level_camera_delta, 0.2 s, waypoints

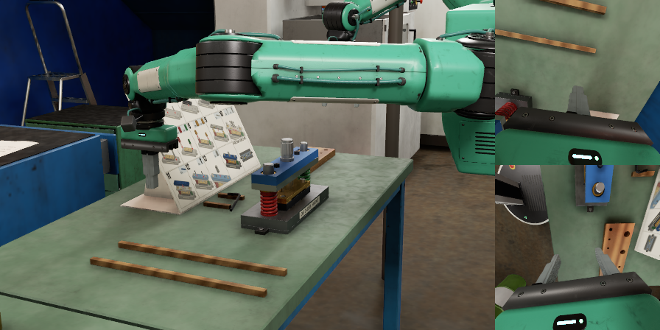R 225 288 1641, 0 100 1, -96 0 28, 70. L -210 392 1321, 0 100 0, -90 0 44, 0. Base. Camera 513, -1 26 96, 100 3 0

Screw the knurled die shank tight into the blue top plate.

R500500500 L500500500500500500536
